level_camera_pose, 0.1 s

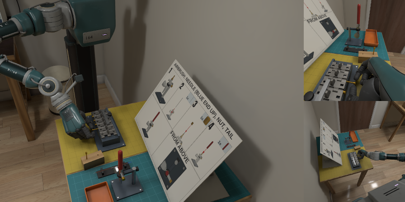R -169 675 660, 55 82 17, 29 0 -96, 6, tips 18 32 106, 18 61 108, 7 43 72, -10 41 64, -21 40 58. Camera 703, 4 61 79, 100 -7 0
R458669415555582517529500404006t500500500i500500500m500500500r500500500l500500500

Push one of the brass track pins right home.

R457669415555582519532500405005m500500502l500500501
